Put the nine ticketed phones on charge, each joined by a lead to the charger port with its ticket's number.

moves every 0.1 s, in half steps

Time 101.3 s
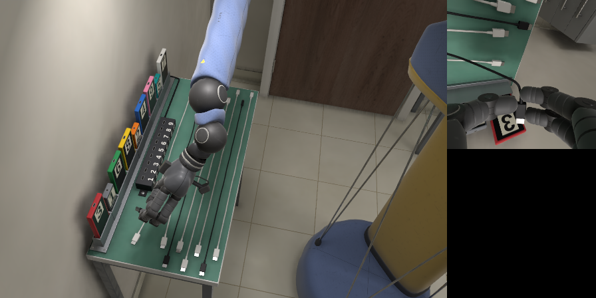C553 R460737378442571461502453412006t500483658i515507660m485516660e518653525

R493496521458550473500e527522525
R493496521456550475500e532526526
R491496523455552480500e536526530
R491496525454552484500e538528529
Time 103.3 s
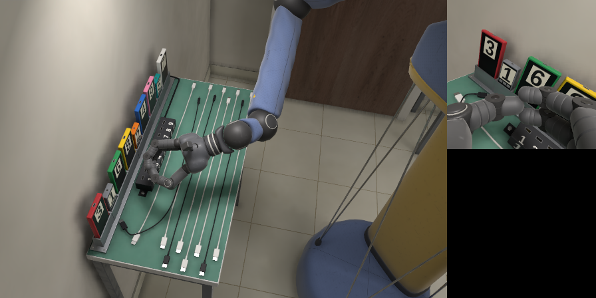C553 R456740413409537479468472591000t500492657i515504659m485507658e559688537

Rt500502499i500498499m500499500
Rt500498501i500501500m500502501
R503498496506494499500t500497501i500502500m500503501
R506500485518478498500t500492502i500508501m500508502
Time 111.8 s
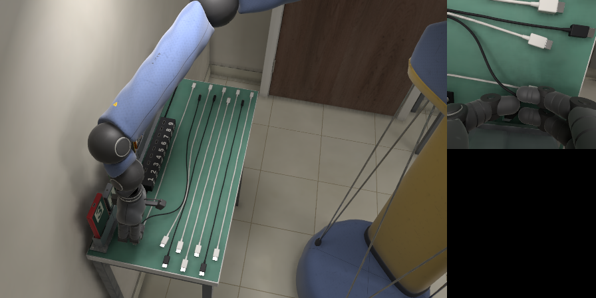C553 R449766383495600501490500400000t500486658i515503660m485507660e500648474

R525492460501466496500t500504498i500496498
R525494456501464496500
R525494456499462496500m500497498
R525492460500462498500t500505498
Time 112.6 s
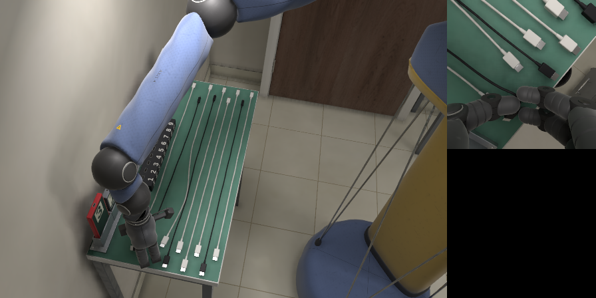C553 R457766367500600500539500408000t500487659i515503660m485507660e498646461

R507510493500492500500
R504512497
R502512500
R502512498
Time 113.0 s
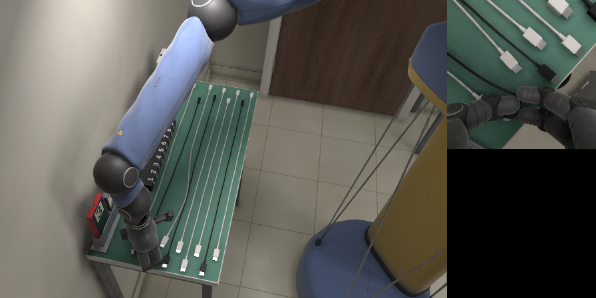C553 R457769366500600500541500409000t500487659i515503660m485507660e499647460

R504510499
R504508499
R502506500
R502504500
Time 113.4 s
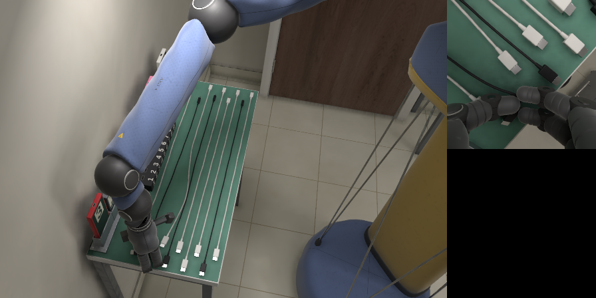C553 R457771366500600500541500409000t500487659i515503660m485506659e500648459

Rt500503498i500497498m500498499
hold
hold
Ri500499499m500499500
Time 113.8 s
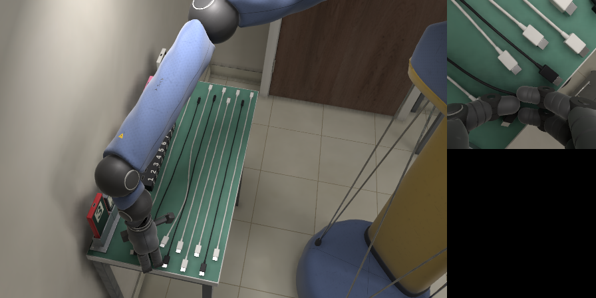C553 R457771366500600500541500409000t500486659i515503660m485506659e500648459

Rt500499499i500506499m500505500
Rt500494501i500514500m500511501
Rt500492501i500516500m500513501
Rt500493500
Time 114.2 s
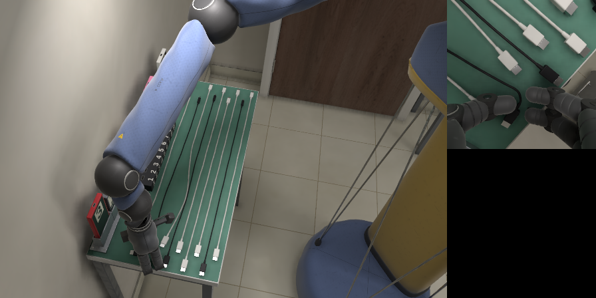C553 R457771366500600500541500409011t500482659i515515660m485516660e500648459

Rm500505500
hold
hold
R502494500
R502488500
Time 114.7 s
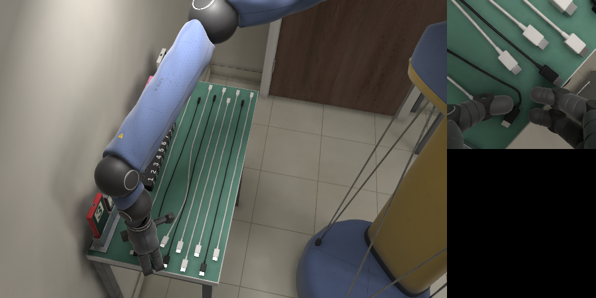C553 R457771366500600500541500409020t500478658i515521660m485520660e500648459

R502482498500504500500
R500482498502514500500
R498484498502522500500
R498486498500520500500
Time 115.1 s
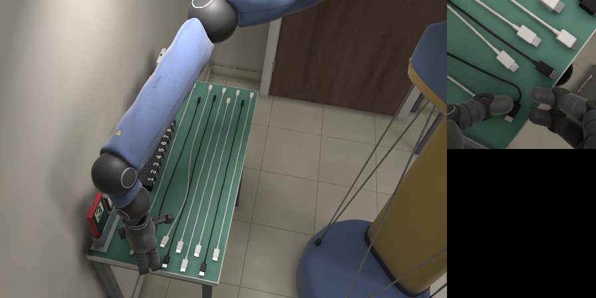C553 R457768366500600500531500405020t500478658i515521660m485520660e499648459

R500488498500516500500
R502492500500510500500
R502494500500506500500
hold
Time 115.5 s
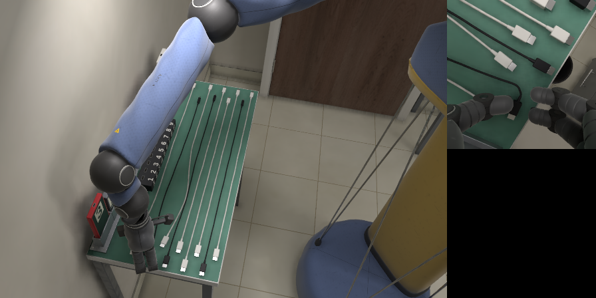C553 R456767366500600500524500403020t500478658i515521660m485520660e499648459

hold
hold
R500498498500506502500t500502500i500499500m500499500
R498500500500516502500t500504499i500497499m500498499
R496502501500526500500t500502500i500499500m500499500
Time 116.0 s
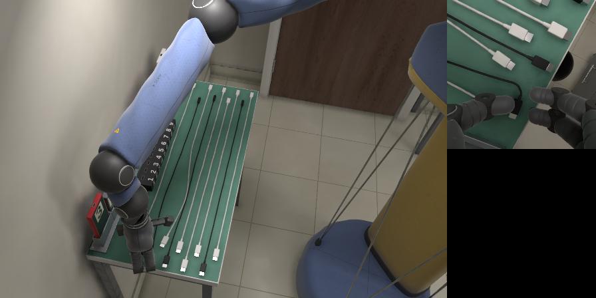C553 R456767366500600500517500401017t500480658i515519660m485519660e500648459

R494504503502532500500t500500501e502504488
R494504501502534500500t500499501
R494504501500532502500
R498512502500520502500
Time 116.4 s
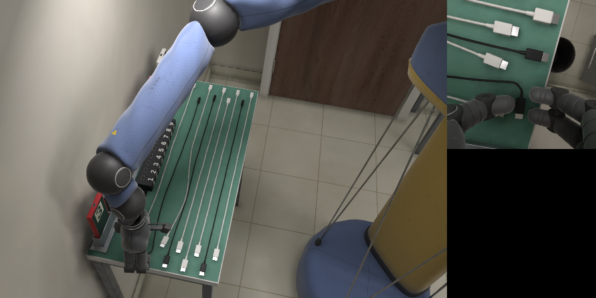C553 R454769367500600500494500400017t500480659i515519660m485519660e500650458

R500516502500508500500
R502518498
R502516498
hold
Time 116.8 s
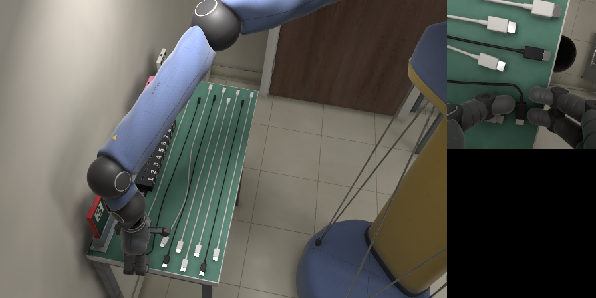C553 R454773367500600500493500400017t500480658i515519660m485519660e501652457

R502502500
hold
hold
R504498499m500500501
R504494499
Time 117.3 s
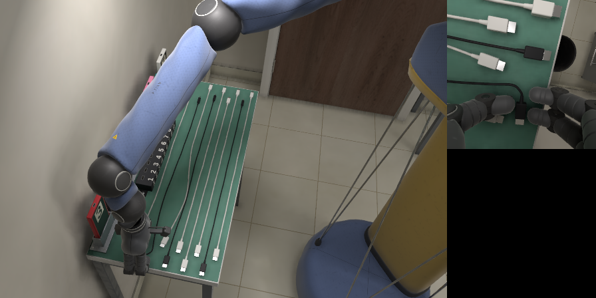C553 R454772367500600500493500400017t500480658i515519660m485519660e501652457

R504494499500502500500
R504496501500504500500
R504500501
R504502499
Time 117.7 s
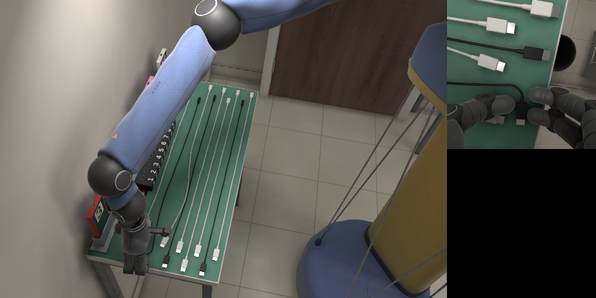C553 R454772367500600500491500400017t500480659i515519660m485519660e501652457

R504502499
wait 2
Rt500505500i500495500m500495500
hold
Ri500495500m500495500
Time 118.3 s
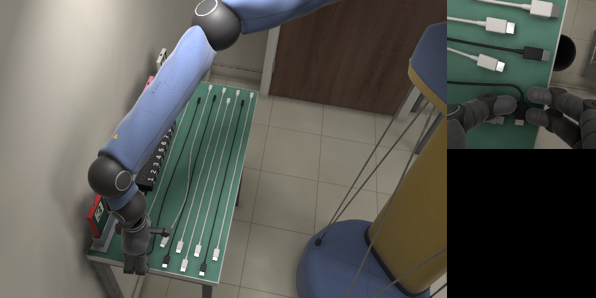C553 R454773367500600500491500400011t500483658i515516660m485516660e501652457

Rt500498500i500495500m500501500
Ri500495500
Ri500495500
Ri500495500
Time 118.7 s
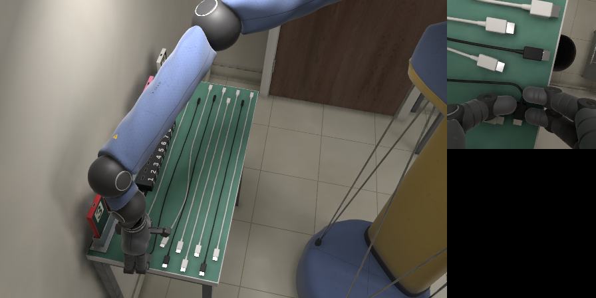C553 R454773367500600500491500400009t500482658i515510660m485516659e501652457

Ri500495501
hold
Ri500495500
Rt500502500i500499499m500499500
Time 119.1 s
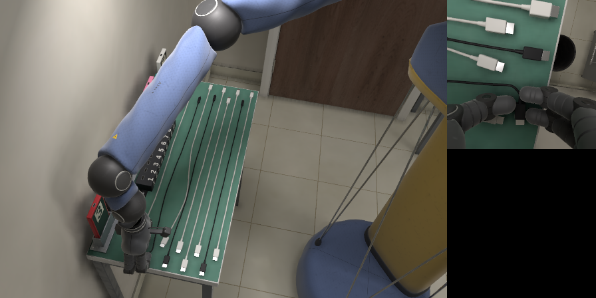C553 R454773367500600500491500400008t500481658i515506660m485517660e501652457

Rt500505498i500498498m500497499
Rt500507498i500497498m500496499
Rt500506498
Ri500496498m500496499
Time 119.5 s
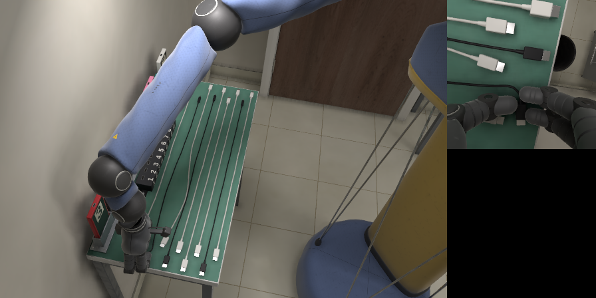C553 R454773367500600500491500400006t500483658i515506660m485516660e501652457

Rt500505498m500495499
R504496499
R504488499
R502480500
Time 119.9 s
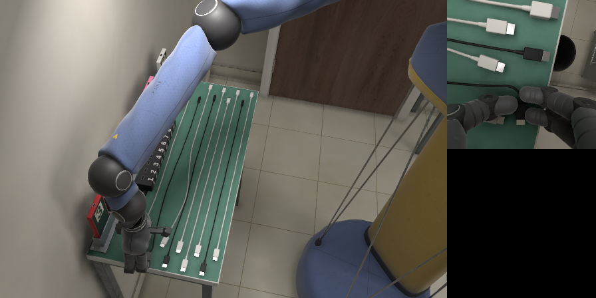C553 R454772367500600500491500400005t500483658i515507660m485516660e501652458

R502474500t500504498i500496498m500496498
R502472502
R502468500e492480499
R502470500e487472496
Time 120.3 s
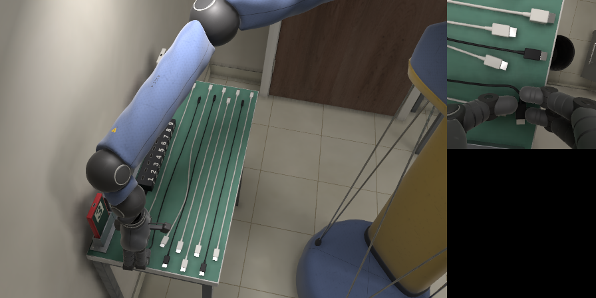C553 R454767367500600500491500400006t500483658i515507660m485516660e500649459

R502478498e489474493
R504488499e493484493
hold
hold
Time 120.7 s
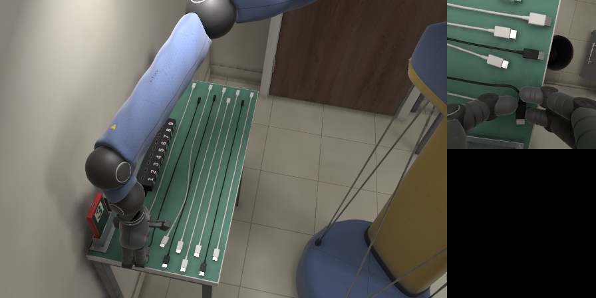C553 R454764367500600500491500400005t500483658i515507660m485516660e498645459

hold
hold
R506478497e494480497
R512458498499500504500e483460510
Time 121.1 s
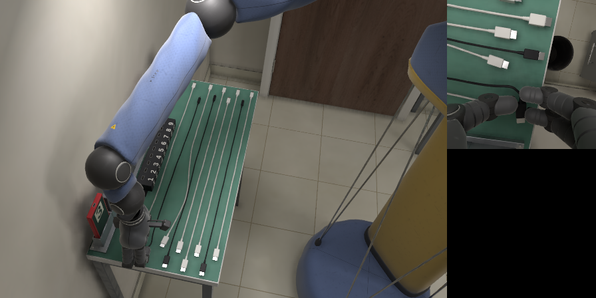C553 R454763367500600500491500400005t500483658i515506660m485515660e498644460

R518444498490500515500e485464558
R528444500482500529500
R533442504473500540500t500505498i500496498
R536444501466500547500i500495498m500496498
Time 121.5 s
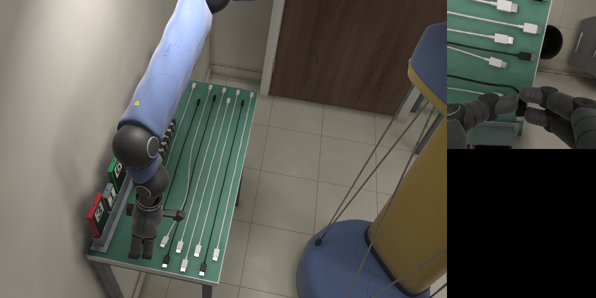C553 R458752366481598489492487401005t500484658i515506660m485515660e496638478

R536450501464500549500t500506497i500495497
R534456498468500545500m500495498
R530462496471498540500e542532603
R524468501468506532500e550542600
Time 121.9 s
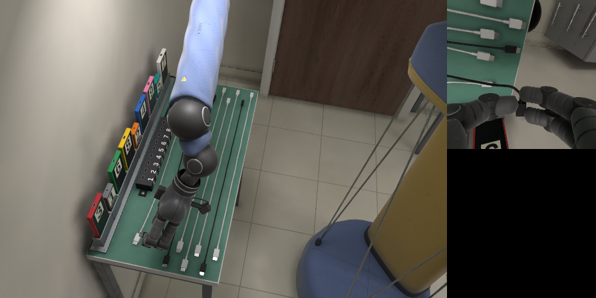C553 R465742365453583469500465406004t500484658i515506660m485515660e503642501

R514472512464520521500i500494497
R503480524460534503500
R492486529458544487500
R484494530457550477500
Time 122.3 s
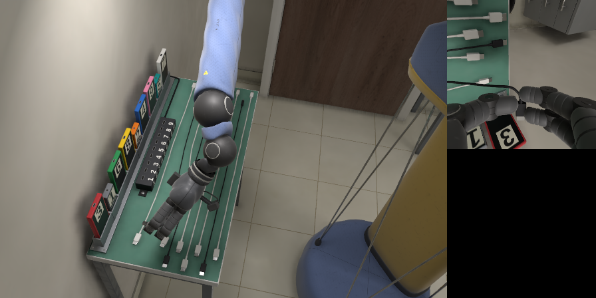C553 R465738370442572461482442420004t500484658i515506660m485515660e511649516

R482496531456550473500e534522542
R484496532458550473500e532518540
R484494532458550475500e532518540
R485496536457550479500e536522542
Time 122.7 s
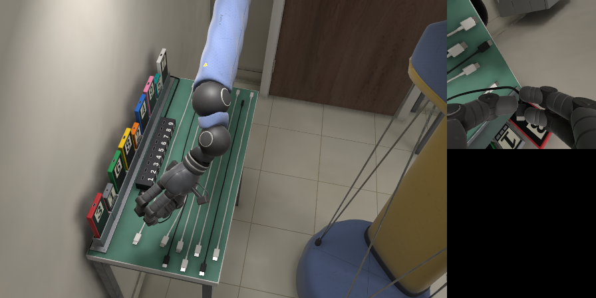C553 R462737376441571461446430454004t500484658i515506661m485515660e518654523

R481494541454552486500e540524545
R481494541454554490500e542526541
R481496543455554492500e539528533
R481496541455554492500e538528527
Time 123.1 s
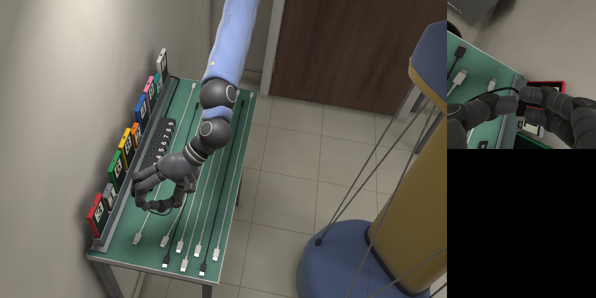C553 R457736385433564463430428502004t500484658i515506661m485515660e526659531

R481496541455554492500e537532521
R483494543455552492500e537530517
R490502548453550496500e537530517
R499504551452548500500e538532515
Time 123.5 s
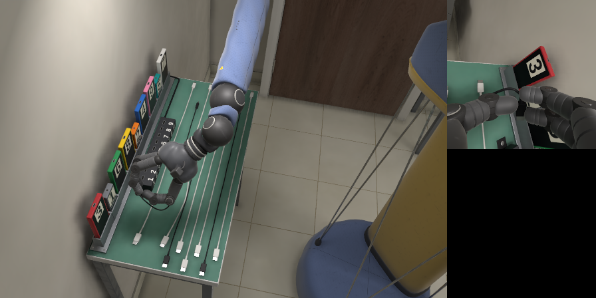C553 R453736395424557469436442550004t500484658i515506661m485515660e534665536

R509512553450542505500e540538513
R516514556451540510500e543544506
R518518562449542513500e548554498
R521518564447544513500
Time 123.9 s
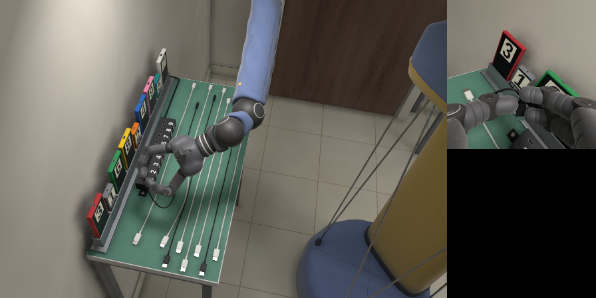C553 R455739407414544475458465584004t500484658i515506661m485515660e542673538

R521518564445544513500
R518518560449544515500
R504524544462542521500
R491530525475542525500e556606406
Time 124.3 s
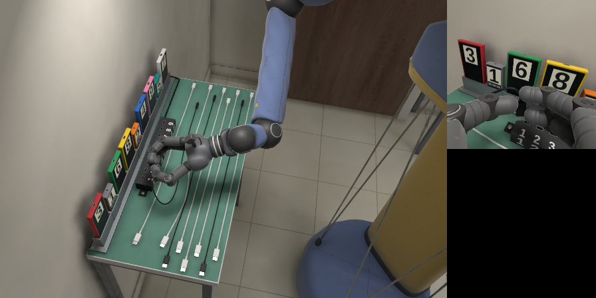C553 R457743420405529489487496599004t500484658i515506661m485515660e554687533

R483534510488538528500e559610383
R480536503496538529500e552600372
R480530499501532526500e544582375
R483526496501528522500e548572387
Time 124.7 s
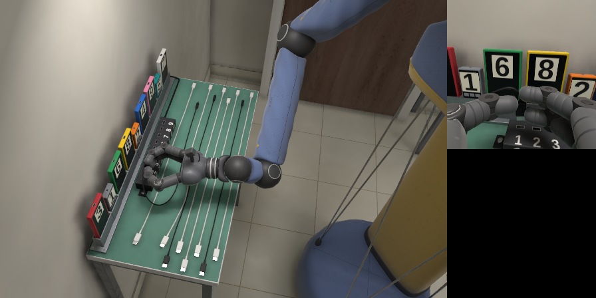C553 R452750423401511512512502599004t500484658i515506661m485515660e564706510

R490516497500520516500e545552413
R496510497501514510500e532536439
R497502496t500506497e516518466
hold
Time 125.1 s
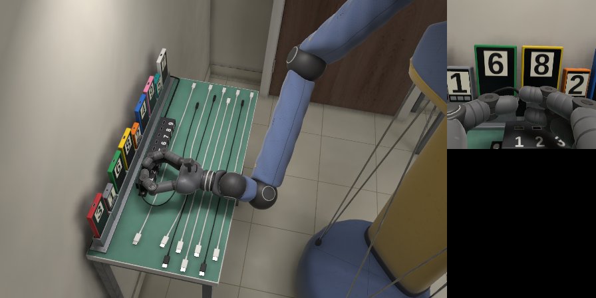C553 R450752423403503522522503597004t500484658i515506661m485515660e571714498

hold
hold
hold
hold
R500500498499504494500e515508494
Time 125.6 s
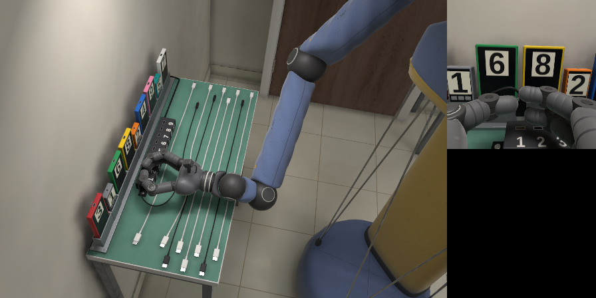C553 R450752423403503522522503597004t500484658i515506660m485515660e571714497

R498504498498506486500e533516488
R498506498498506482500e540520483
R500506500498506482500e538520481
R500506500498506484500e532518480
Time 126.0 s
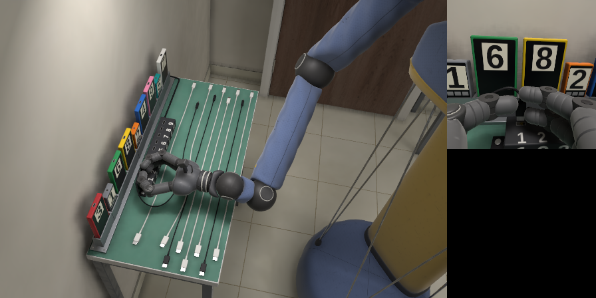C553 R449754423405514526527502596004t500484658i515506660m485515660e578718493

R500504500498504486500e524514481
R500502500499504492500e518510485
R500498500499502496500e517508488
Re511506492
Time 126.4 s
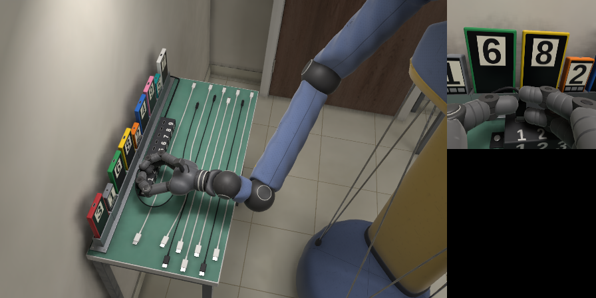C553 R449756423407521529530501596004t500484658i515506660m485515660e583720490

hold
hold
hold
R500500500e505502495
R500502500e513506490
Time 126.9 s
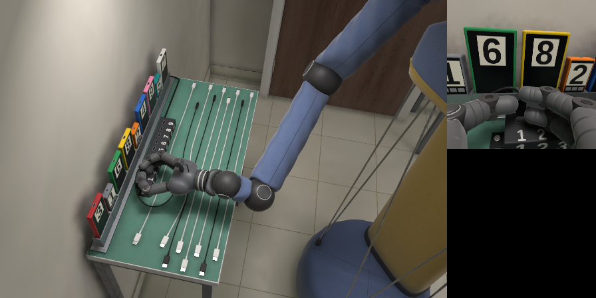C553 R448756423407521529530501596004t500484658i515506660m485515660e584721489

R500502500e519508487
R500502500e519508487
R500504500e519508487
R500506500e519508487
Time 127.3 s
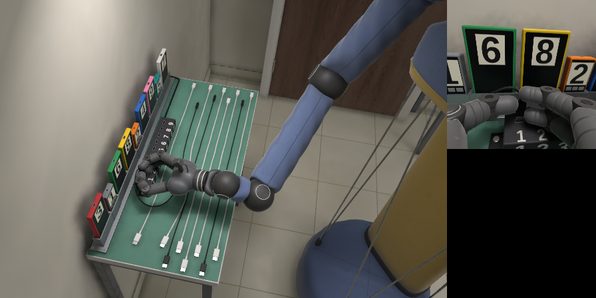C553 R448756423407521529530501595004t500484658i515506661m485515660e588723487

R500508498e518508485
R502510500e518508485
Re513506492
R504512499
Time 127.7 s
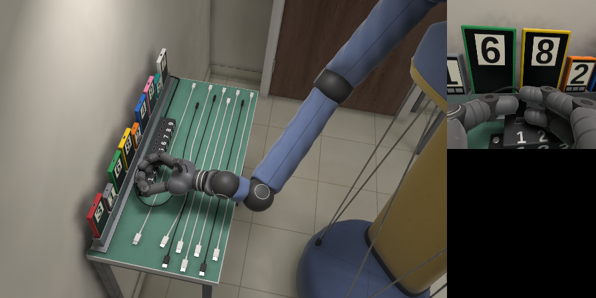C553 R447756423407521529530501596004t500484658i515506661m485515660e592724484

hold
hold
R504504497502500498500
R504498497
hold
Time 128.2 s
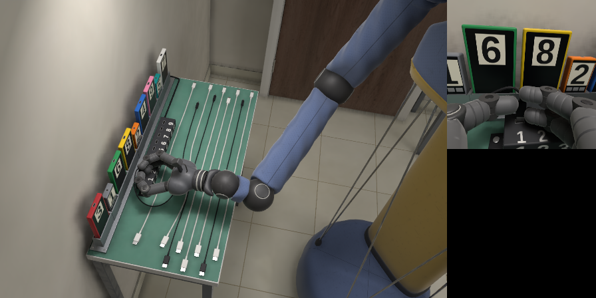C553 R447756423407522529530500596004t500484658i515506661m485515660e592724484

R506498497
R508500497
R506502497
R504508497
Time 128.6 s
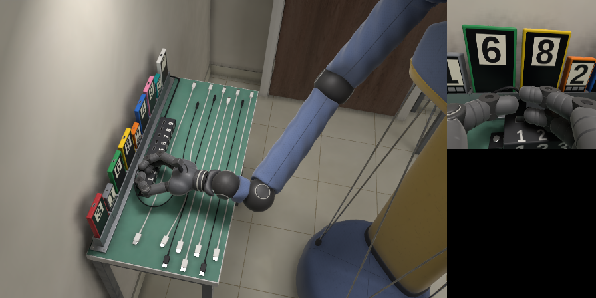C553 R448756423407522529530500596004t500484658i515506661m485515660e592724484

R504510497
R504512497
hold
hold
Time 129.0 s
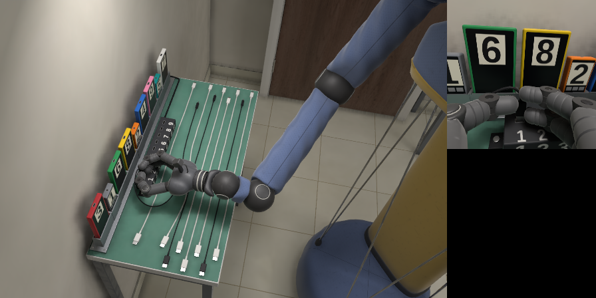C553 R448756423407521529530500596004t500484658i515506661m485515660e592724484

R504502499
R504494499
R504492497500504500500
R506492497500508500500e512508468
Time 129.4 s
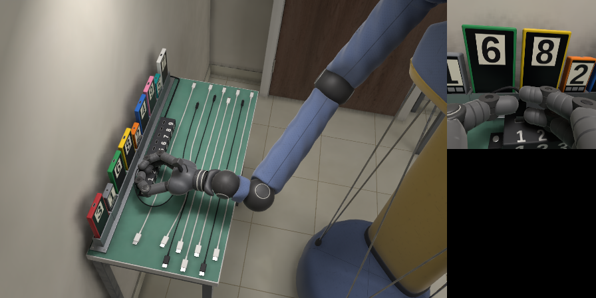C553 R448756423407522530530500595004t500484658i515506661m485515660e592725484

R505496495t500504498i500496497m500496498e520508465
Re519506477
R504500499
R502504502
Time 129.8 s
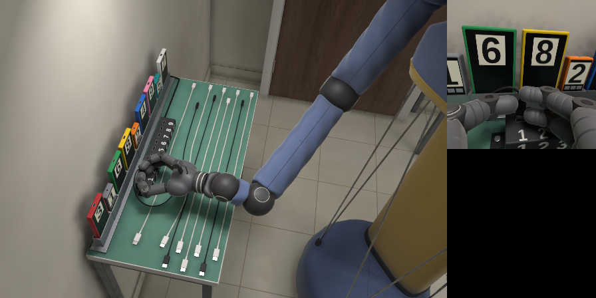C553 R448756423408522532533500594004t500484659i515506660m485514660e596726478

R502506502t500505498
R502506500i500495497
Rt500506497m500496498
R502506500
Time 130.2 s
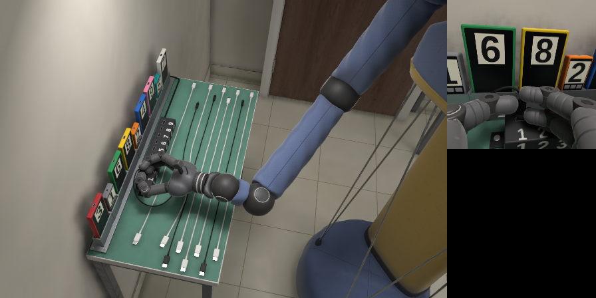C553 R448756423408522532533500594004t500484659i515506660m485514660e596726478

Ri500494497m500495498
hold
R502504500
R504494501500492500500
R504484501498484498500
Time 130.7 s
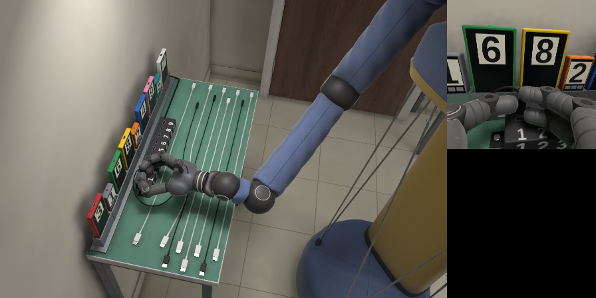C553 R448756423407522529530500595004t500484659i515506660m485514660e596726480

R503480504497478496500
R502482502496474497500
R503490504497476496500
R502492502497480496500
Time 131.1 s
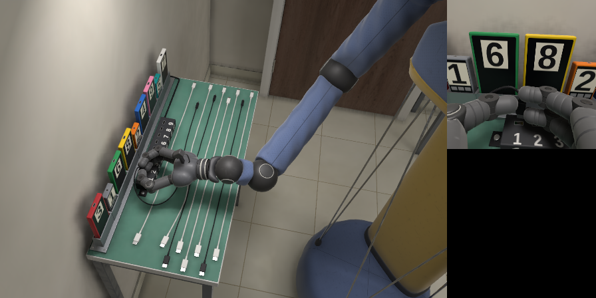C553 R448754423404525515516502599004t500484659i515505660m485514660e598723496

R502494500498486498500
R502496500498490498500
hold
hold
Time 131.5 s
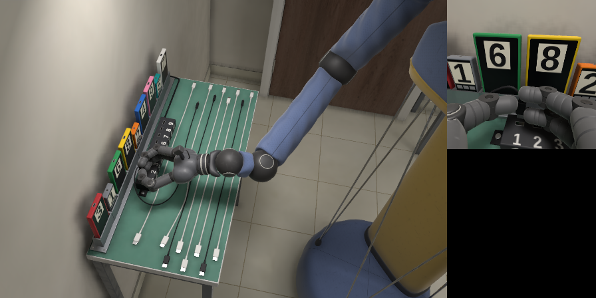C553 R448753423404527508509503600004t500484659i515505660m485514660e598721503

hold
hold
R504502499502494498500
R508506499501490494500e491486540
R508506501499490494500
